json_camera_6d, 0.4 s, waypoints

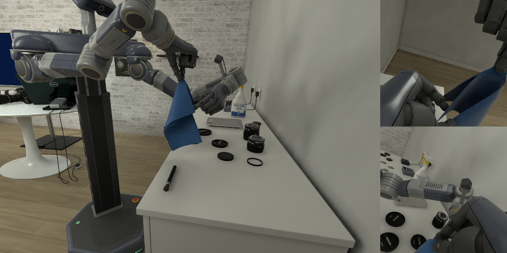R -27 -165 597, 9 75 66, 67 -53 52, 0, tips 16 39 126, 17 51 126, 6 45 63, -10 43 56, -22 42 51. L 11 -68 640, -86 50 9, -9 -32 94, 5, tips 15 -32 124, 16 -61 125, 7 -44 74, -10 -40 66, -22 -39 60. Camera 346, 3 -95 -31
{"right": {"position": [-0.027, -0.165, 0.597], "rotation": [-0.737, -0.399, 0.546, 0.671, -0.533, 0.516], "gripper": 0.000, "thumb": [0.016, 0.039, 0.126], "index": [0.017, 0.051, 0.126], "middle": [0.006, 0.045, 0.063], "ring": [-0.010, 0.043, 0.056], "little": [-0.022, 0.042, 0.051]}, "left": {"position": [0.011, -0.068, 0.640], "rotation": [-0.502, -0.804, -0.320, -0.092, -0.318, 0.944], "gripper": 0.005, "thumb": [0.015, -0.032, 0.124], "index": [0.016, -0.061, 0.125], "middle": [0.007, -0.044, 0.074], "ring": [-0.010, -0.040, 0.066], "little": [-0.022, -0.039, 0.060]}}

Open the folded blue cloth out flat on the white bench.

{"right": {"position": [-0.028, -0.165, 0.598], "rotation": [-0.737, -0.399, 0.545, 0.670, -0.533, 0.516], "gripper": 0.000, "thumb": [0.018, 0.066, 0.115], "index": [0.021, 0.028, 0.115], "middle": [0.006, 0.045, 0.063], "ring": [-0.010, 0.043, 0.056], "little": [-0.021, 0.041, 0.051]}, "left": {"position": [0.016, -0.067, 0.634], "rotation": [-0.503, -0.815, -0.286, -0.031, -0.314, 0.949], "gripper": 0.006, "thumb": [0.014, -0.032, 0.124], "index": [0.015, -0.061, 0.125], "middle": [0.006, -0.044, 0.075], "ring": [-0.010, -0.040, 0.067], "little": [-0.022, -0.039, 0.060]}}
